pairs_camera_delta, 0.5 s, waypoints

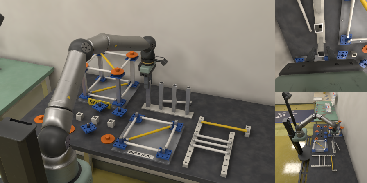R 53 -38 1704, 2 84 54, -34 51 -79, 38. Base. Camera 1032, -2 -84 -54

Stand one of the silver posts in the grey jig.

position x=+0 y=+0 z=+0 grip=-38
